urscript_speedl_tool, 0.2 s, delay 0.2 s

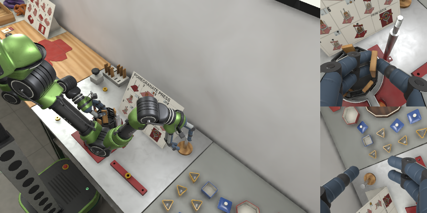R 140 814 534, 36 92 -12, -86 28 -43, 42, tips 0 -30 145, 12 29 147, -12 29 146. L -239 1025 843, 65 73 20, 20 9 -98, 2, tips 0 10 145, 12 -9 147, -12 -9 146. Base. Camera 1291, 5 75 66, 100 -6 0

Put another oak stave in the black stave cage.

speedl(in_tool([0.000, 0.000, 0.000, 0.00, 0.00, 0.00]), a=5) # right
rq_move(170) # right
set_thumb([0.000, 0.000, 0.000]) # right
set_index([0.000, 0.000, 0.000]) # right
set_middle([0.000, 0.000, 0.000]) # right
speedl(in_tool([-0.025, 0.002, 0.026, 0.00, 0.00, 0.00]), a=5) # left
rq_move(255) # left
set_thumb([0.000, 0.000, 0.000]) # left
set_index([0.000, 0.000, 0.000]) # left
set_middle([0.000, 0.000, 0.000]) # left
set_base([0.000, 0.000, 0.00])
